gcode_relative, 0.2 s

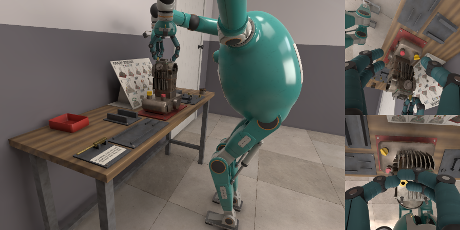R 472 132 975, 0 0 -100, 8 -100 0, 1, tips 0 -12 130, 12 1 128, -12 13 130. L 327 326 1003, 11 -24 -97, 91 42 0, 63, tips 0 41 145, 12 -39 147, -12 -39 147. Base. Camera -89 1158 1063, 38 -86 -33, -91 -42 4

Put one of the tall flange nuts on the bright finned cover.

T1 G91 G1 X-1.2 Y2.1 Z0.1 A0.0 B0.0 C23.7 S4.4
T1 M100 (thumb) 0.0 -3.2 1.0
T1 M100 (index) 0.0 1.4 0.0
T1 M100 (middle) 0.0 4.0 1.0
T2 G91 G1 X0.0 Y0.0 Z0.0 A0.0 B0.0 C0.0 S63.3
